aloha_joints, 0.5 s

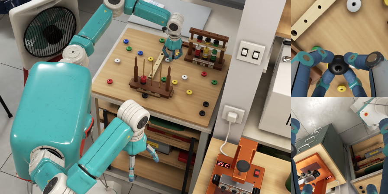R joints 147 78 -95 93 135 -115 -40, 349 -296 1197, 0 0 -100, 0 100 0, 126, tips 0 -73 123, 72 0 123, 0 72 123, -72 0 123. L joints 99 88 -101 87 -72 79 91, 479 502 876, 0 0 -100, 22 98 0, 22, tips 0 17 123, 19 0 123, 0 -18 123, -16 0 123. Torso joints 314. Base. Camera 402 -1031 2349, -2 65 -76, 100 6 3
[1.727, 1.540, -1.756, 1.512, -1.252, 1.374, 1.596, 0.17, 0.000, 0.017, 0.123, 0.019, 0.000, 0.123, 0.000, -0.018, 0.123, -0.016, 0.000, 0.123, 2.560, 1.366, -1.661, 1.619, 2.354, -2.010, -0.697, 1.00, 0.000, -0.073, 0.123, 0.072, 0.000, 0.123, 0.000, 0.072, 0.123, -0.072, 0.000, 0.123, 0.314, 0.000, 0.000, 0.000]

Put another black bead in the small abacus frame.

[1.887, 1.631, -1.664, 1.722, -1.222, 1.570, 1.411, 0.06, 0.000, 0.012, 0.120, 0.012, 0.000, 0.120, 0.000, -0.010, 0.119, -0.007, 0.000, 0.119, 2.561, 1.366, -1.660, 1.618, 2.354, -2.010, -0.697, 1.00, 0.000, -0.073, 0.123, 0.072, 0.000, 0.123, 0.000, 0.072, 0.123, -0.072, 0.000, 0.123, 0.313, 0.000, 0.000, 0.000]
